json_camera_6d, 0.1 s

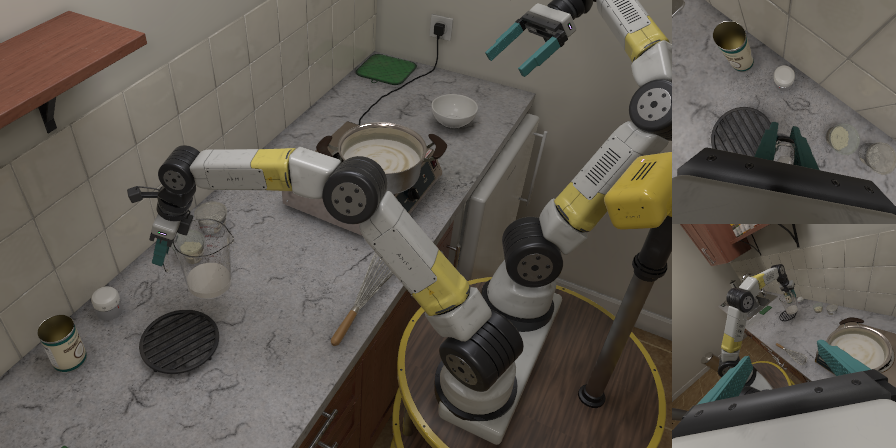R 377 -357 1429, -74 68 4, -40 -48 78, 110. L -390 68 1452, -34 67 66, 11 -67 74, 22. Camera 1205, -1 -74 -67
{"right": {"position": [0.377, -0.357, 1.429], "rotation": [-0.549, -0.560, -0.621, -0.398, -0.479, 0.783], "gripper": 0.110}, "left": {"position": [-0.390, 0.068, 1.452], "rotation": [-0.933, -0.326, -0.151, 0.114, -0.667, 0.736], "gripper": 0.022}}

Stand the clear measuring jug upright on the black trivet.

{"right": {"position": [0.376, -0.357, 1.428], "rotation": [-0.549, -0.559, -0.622, -0.397, -0.480, 0.782], "gripper": 0.110}, "left": {"position": [-0.419, 0.110, 1.439], "rotation": [-0.934, -0.333, -0.129, 0.134, -0.662, 0.737], "gripper": 0.000}}
